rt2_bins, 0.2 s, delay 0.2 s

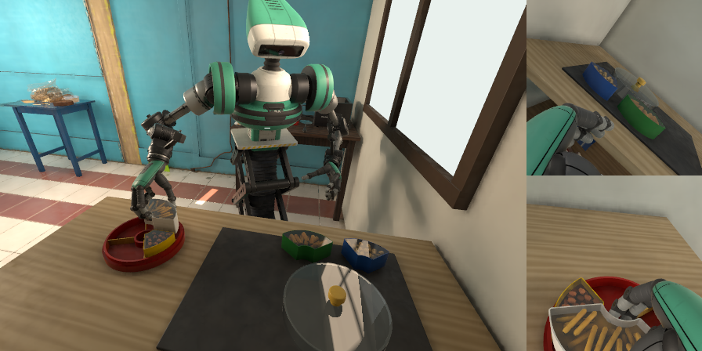R 450 -437 79, 34 25 -91, 58 -81 0, 56, tips 16 9 124, 24 79 125, 7 79 125, -10 43 56, -22 42 51. L 400 66 71, 26 -93 -26, -96 -26 -1, 96, tips 15 12 123, 21 -106 124, 4 -106 125, -13 -107 122, -28 -104 102. Base. Camera 1055 -333 467, -85 27 -44, 29 96 3

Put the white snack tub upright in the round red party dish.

0 127 129 125 128 128 128 147 128 128 128 128 128 128 128 128 128 128 128 128 128 128 128 128 128 128 128 128 128 0 128 128 128 128 128 128 128 128 128 128 128 128 128 128 128 128 128 128
